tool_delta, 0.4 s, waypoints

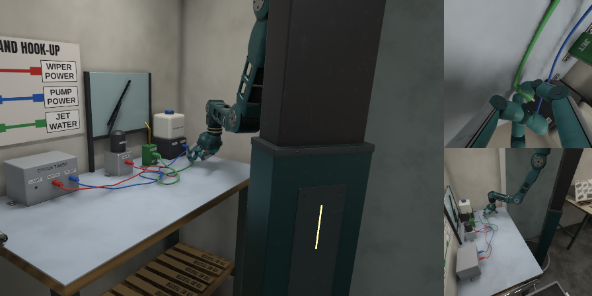R -98 369 1260, -55 76 33, -65 -64 40, 21, tips 0 30 105, 12 7 150, -11 6 150. Base. Camera 391, 1 24 97, 100 -5 0

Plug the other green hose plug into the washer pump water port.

R500506518500500500485t500500500i485491490m514492490 B500500500
